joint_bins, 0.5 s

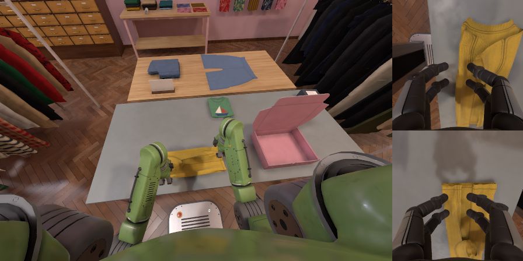R joints -4 -32 54 98 122 145 -54, 406 -179 100, 14 0 -99, -99 -1 -14, 34, tips 18 -25 146, 18 25 147, -18 26 147, -18 -25 147. L joints -20 -45 55 105 115 154 -45, 304 116 86, 0 0 -100, 100 1 0, 34, tips 19 25 147, 18 -25 146, -18 -25 147, -18 25 146. Torso joints 731. Base. Camera 102 -9 766, 55 -7 -83, -12 -99 0

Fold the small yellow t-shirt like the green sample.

102 143 138 98 120 138 110 73 128 127 128 128 128 128 128 128 128 128 128 128 138 134 114 140 130 127 154 73 128 129 128 128 127 128 128 128 128 128 128 128 128 128 128 128
